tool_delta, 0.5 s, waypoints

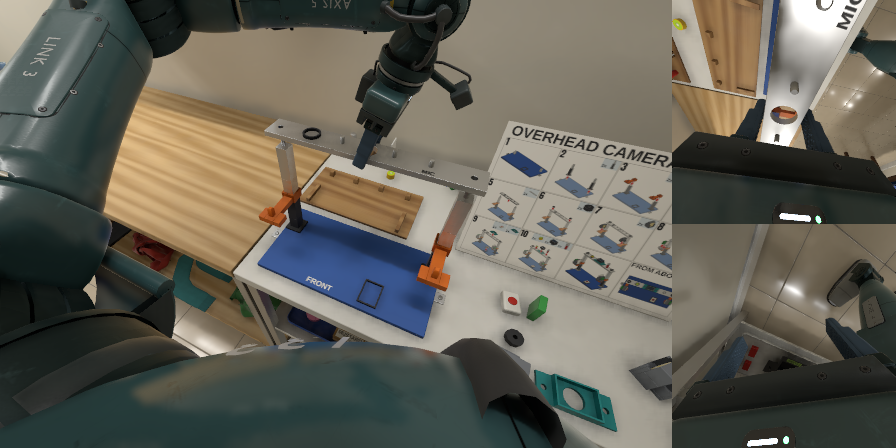R 366 898 -136, 1 100 0, -97 1 -26, 110. L 52 262 393, -25 96 11, -43 -1 -90, 50. Base. Head 26 49. Camera 1327, 0 75 66, 100 0 0

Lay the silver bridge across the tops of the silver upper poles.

R500500500500500500500 L507499524500500500490
